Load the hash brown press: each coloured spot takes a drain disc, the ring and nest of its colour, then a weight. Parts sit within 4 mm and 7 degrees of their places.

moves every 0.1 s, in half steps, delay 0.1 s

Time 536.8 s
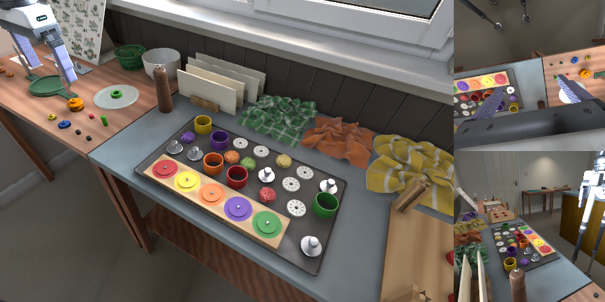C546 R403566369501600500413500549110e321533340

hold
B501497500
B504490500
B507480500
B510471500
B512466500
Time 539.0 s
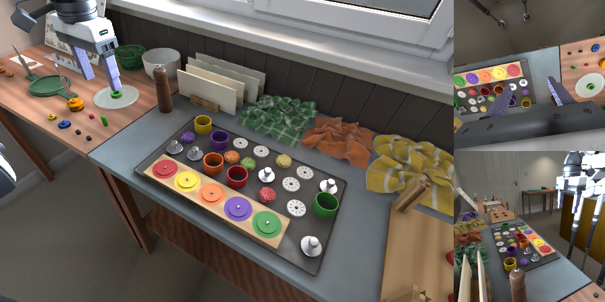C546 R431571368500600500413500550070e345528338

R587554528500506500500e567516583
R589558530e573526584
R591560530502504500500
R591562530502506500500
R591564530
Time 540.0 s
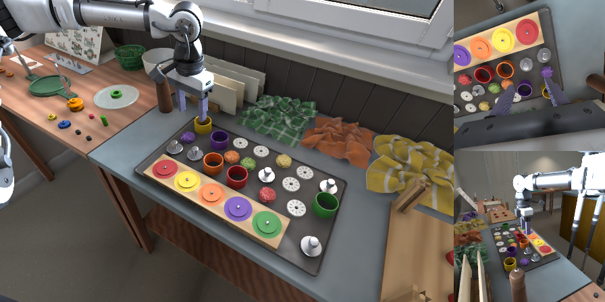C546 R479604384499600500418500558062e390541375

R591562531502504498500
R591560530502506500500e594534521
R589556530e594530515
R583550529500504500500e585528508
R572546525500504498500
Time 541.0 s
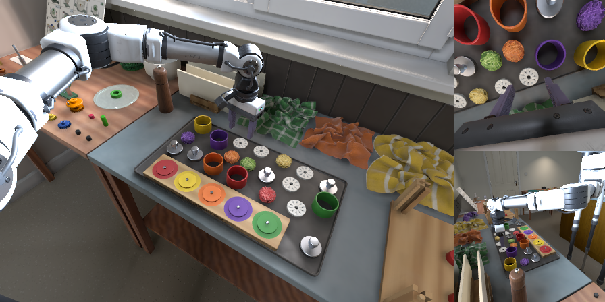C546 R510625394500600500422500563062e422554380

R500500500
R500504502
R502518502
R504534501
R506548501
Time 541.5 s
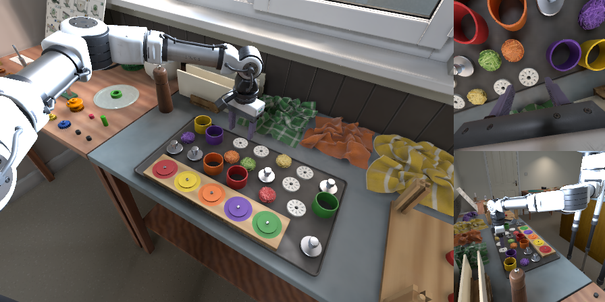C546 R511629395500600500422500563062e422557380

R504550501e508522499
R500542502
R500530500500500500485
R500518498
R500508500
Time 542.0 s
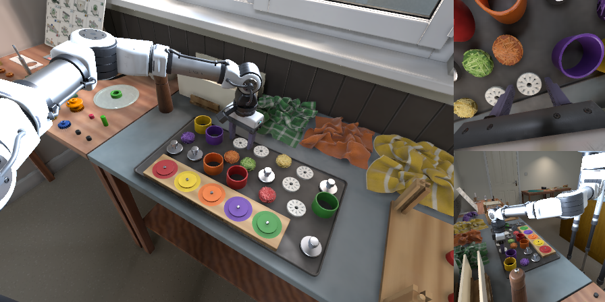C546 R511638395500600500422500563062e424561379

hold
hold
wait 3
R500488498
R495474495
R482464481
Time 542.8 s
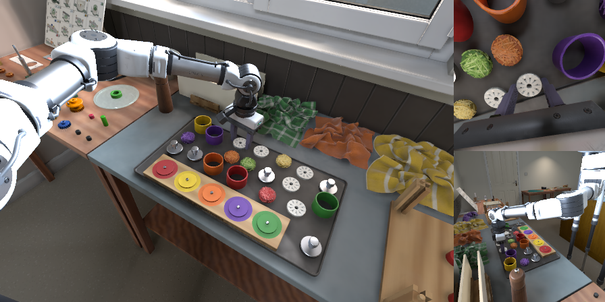C546 R511637395500600500422500563049e423560380

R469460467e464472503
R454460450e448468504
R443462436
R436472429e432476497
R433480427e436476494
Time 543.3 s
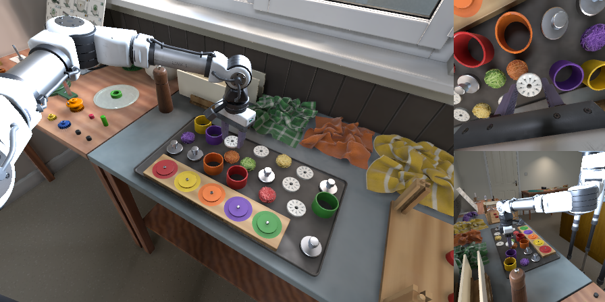C546 R500627383500600500422500563049e409553380

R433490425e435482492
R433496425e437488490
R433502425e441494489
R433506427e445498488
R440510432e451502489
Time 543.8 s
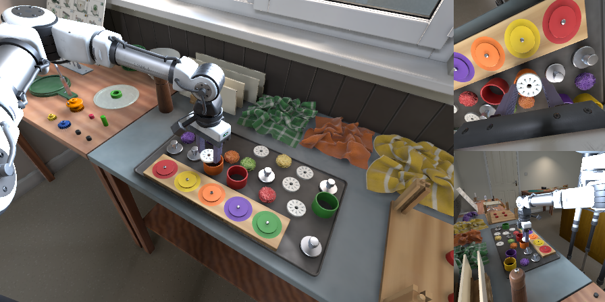C546 R485626366500600501422500563049e396551377

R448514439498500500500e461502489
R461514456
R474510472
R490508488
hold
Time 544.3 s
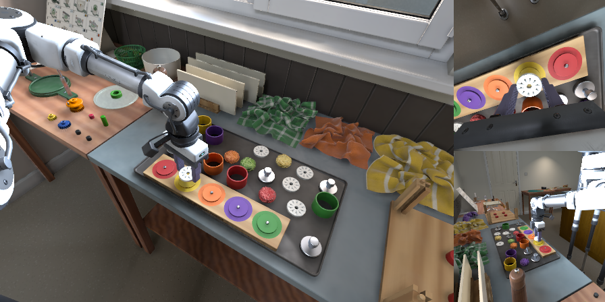C546 R472629352500600500422500563049e387551375

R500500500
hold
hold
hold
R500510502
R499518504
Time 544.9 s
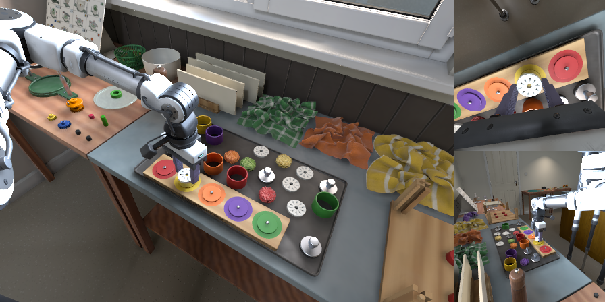C546 R472629352500600500422500563049e387552375

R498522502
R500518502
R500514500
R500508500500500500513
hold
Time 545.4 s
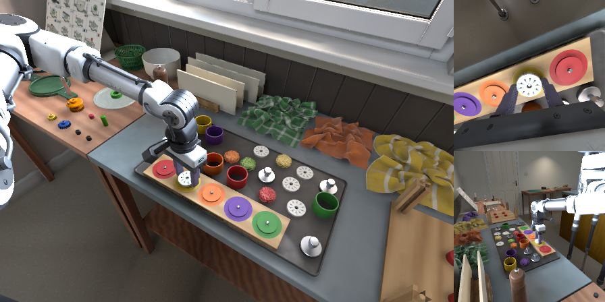C546 R472634353500600500422500563049e387554375

hold
hold
hold
hold
R502486502
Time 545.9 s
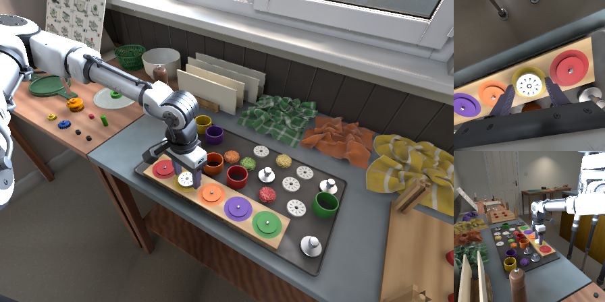C546 R472634353500600500422500563062e387554375

R509474502
R527470505
R550474507e547490513
R575480510e573494519
R594486515e591498519
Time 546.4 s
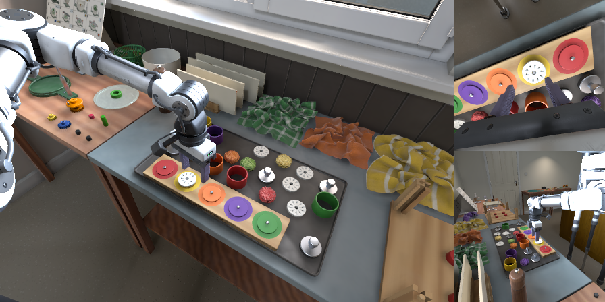C546 R482628354500600500422500563062e396552378

R605490517e603500515
R609494516
R609496516
R609498516502500500500
R609500516e602506493
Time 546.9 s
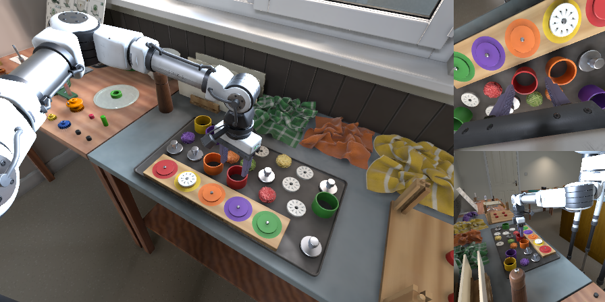C546 R510626358500600499422500563062e423554380

R609502516e601506487
R609504518e598508479
R609508516e599516473
R609504518e598510467
R607502518
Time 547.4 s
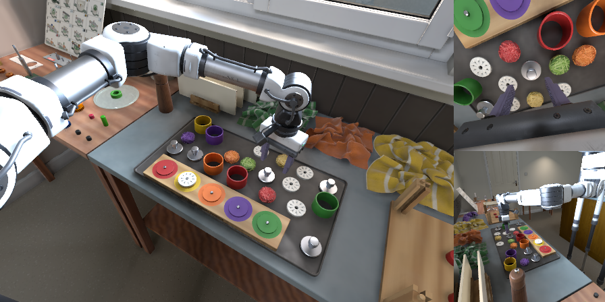C546 R536626361500600499422500563062e444556375

R599502518
R586504514502500500500
R563504510
R540502509
R518502507
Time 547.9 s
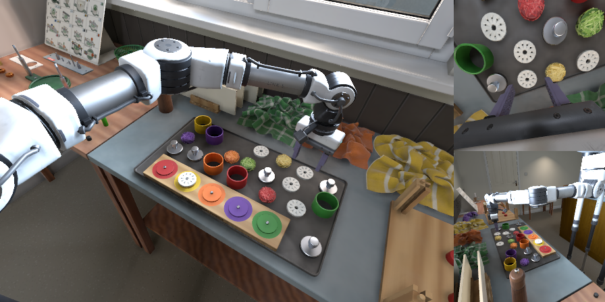C546 R557627364499600499422500563062e467559365

hold
hold
hold
R500514498
R499530496e502510498
R499544496e504514497
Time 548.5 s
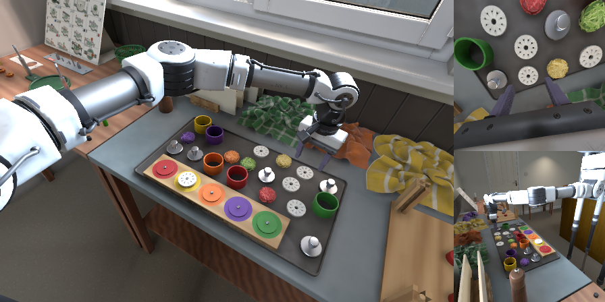C546 R559628365500600500422500563062e469560363

R500546498
R500538498
R500524500500500500485
R500516500
hold
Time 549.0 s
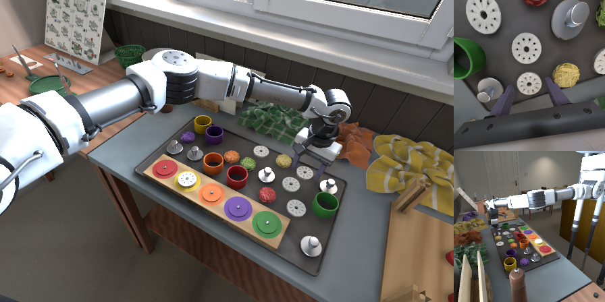C546 R558638364500600500422500563062e469564362

R500502500
hold
hold
hold
hold
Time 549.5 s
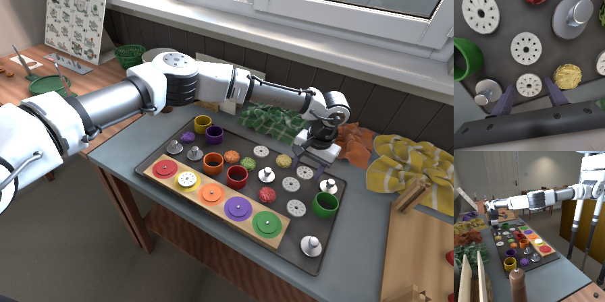C546 R558638364500600500422500563052e469565362

hold
hold
R498486498
R495474493
R481468477
R467472457
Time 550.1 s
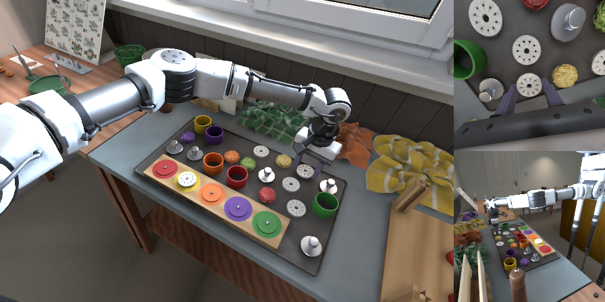C546 R558635363500600500422500563049e469563363

R452476438e455478529
R438482422e454476527
R430488411
R430490408e461484522
R427498406e466490517
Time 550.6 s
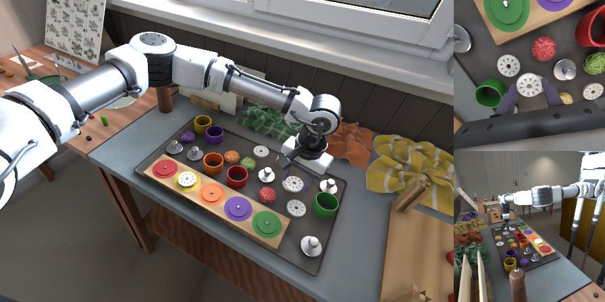C546 R543630345500600500422500563049e458558370

R428496410498500500500e472492515
R433494417e481492508
R441498426e491498504
R460500449e493500503
R476500468e500500500
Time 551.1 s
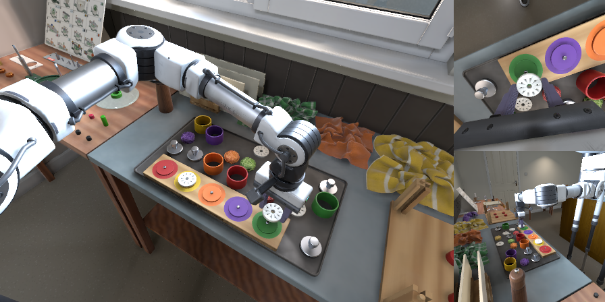C546 R527629324500600500422500563049e452556373

R487500484
hold
hold
hold
R504506499
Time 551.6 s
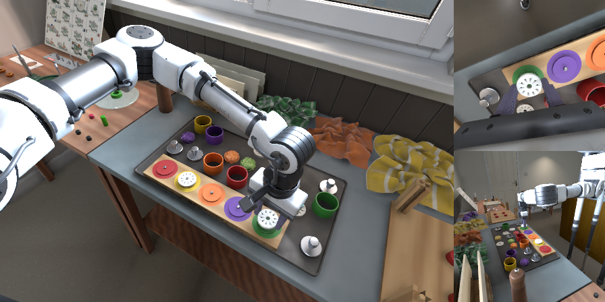C546 R524630321500600500422500563049e452556373

R504512499
R504518499
R502516500
R500514500
R500508500500500500513
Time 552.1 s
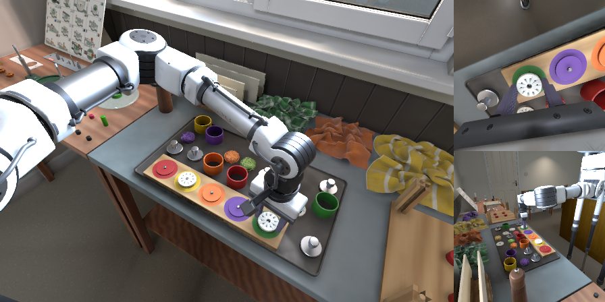C546 R525633321500600500422500563049e452558372

R500508500
hold
hold
hold
hold
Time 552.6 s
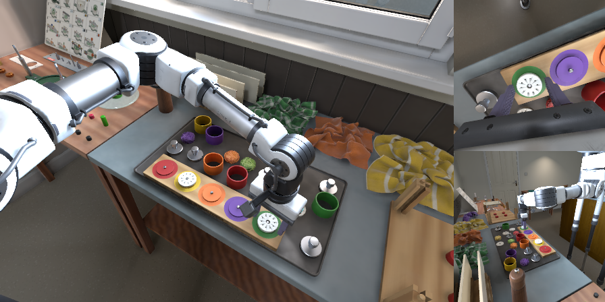C546 R525634321500600500422500563062e453559372

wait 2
R509480506
R525462516
R548462529
R567476540
R576490547
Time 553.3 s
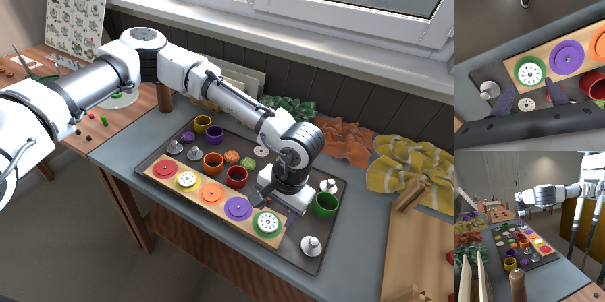C546 R532627325500600500422500563062e456557371

R574498547
R556502536e532494484
R535504522
R516502511
hold
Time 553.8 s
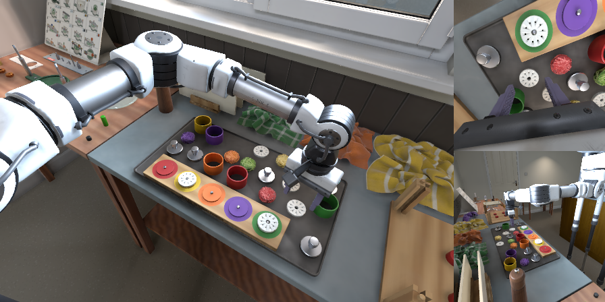C546 R546627334500600499422500563062e462556367

hold
hold
R500500500
R500502500
R500516500
R498530498
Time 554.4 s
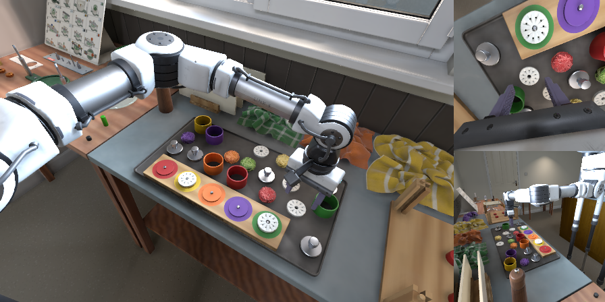C546 R546627334500600499422500563062e463557367

R498542498
R500544500
R500538500
R500528500502500500485e506506497
R500514500
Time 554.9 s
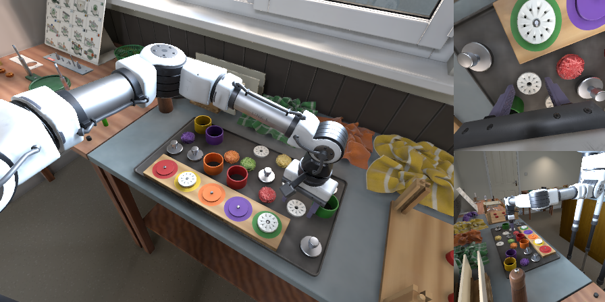C546 R546638334500600500422500563062e463562367

R500506500
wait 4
R500500500500500500497
hold
hold
R498488500
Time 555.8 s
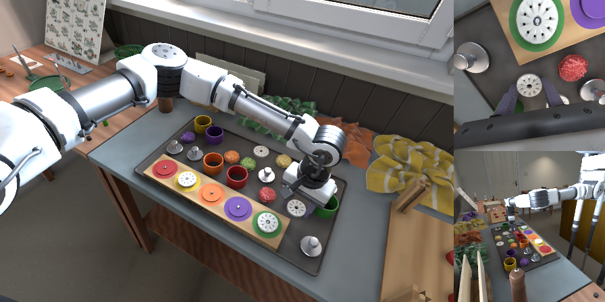C546 R546639334500600500422500563049e464562366

R492474500500498500500
R473464499500494500500
R453462497500492500500
R428466495498490500500
R409474493498490500500e429476534
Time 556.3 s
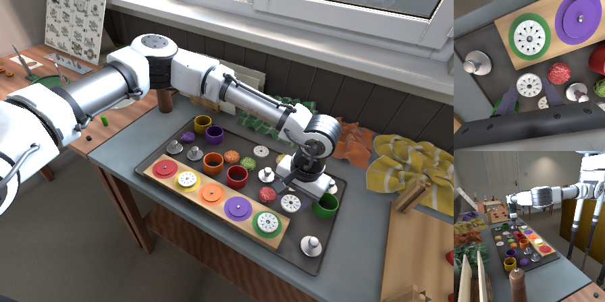C546 R537630333500600500419500559049e455558371

R399484493500490500500
R399490493500490500500
R405500494498488502500
R417504493498488502500e436494516
R438506495500492500500e455490509
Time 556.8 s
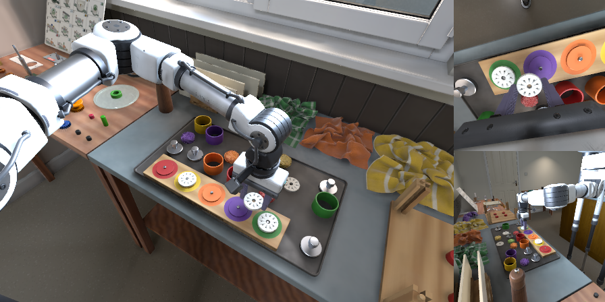C546 R514628332500600500414500552049e439555377

R461504497500494500500
R484502499
hold
hold
R500500500
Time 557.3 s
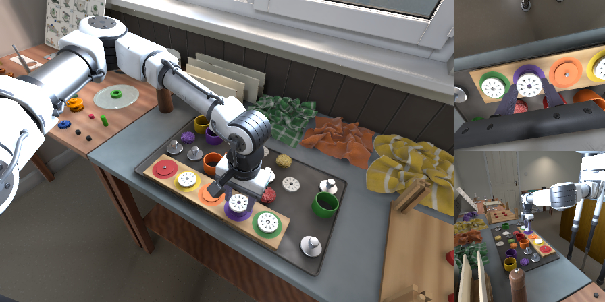C546 R507629331500600500412500548049e432554379

hold
R500508500
R500514500
R500518500
R500518500
R500514500
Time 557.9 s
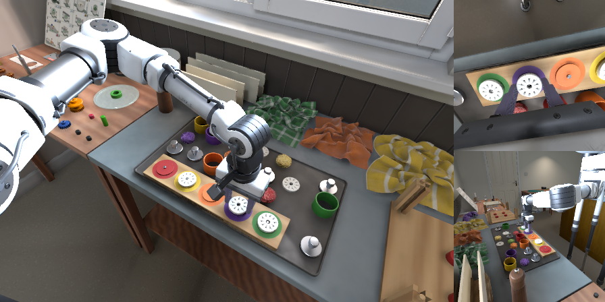C546 R507632331500600500412500548049e432556379

R500508500500500500513
hold
R500502500
hold
hold
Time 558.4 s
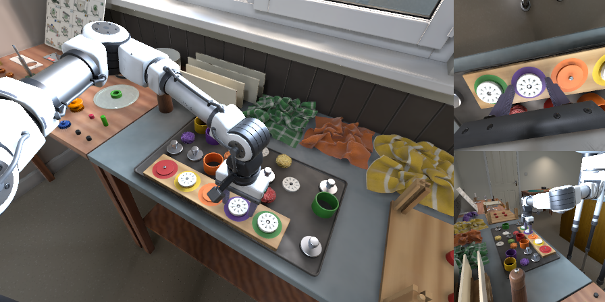C546 R507634331500600500412500548062e432557379

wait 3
R502486502
R507474505
R521470512500498500500
R536474520500496500500
R557482532500496500500e535488491
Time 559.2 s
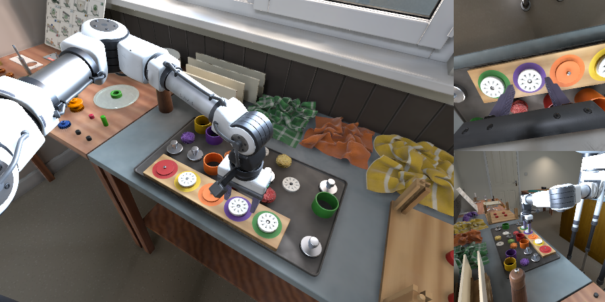C546 R509630332500600500412500548062e432555378

R571486541500496500500
R580492546500496500500
R582494546500496500500
R582500546502496500500e558504483
R580502546502496500500e559500479
